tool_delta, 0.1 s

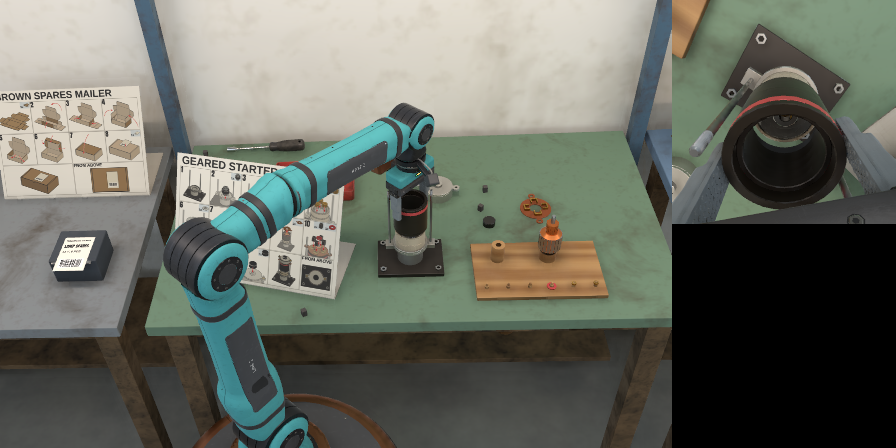R 89 1209 1347, 0 100 0, -73 0 -68, 80. Base. Camera 1391, -5 68 73, 100 7 0

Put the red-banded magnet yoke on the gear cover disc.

R500500500500500500490 B500500500
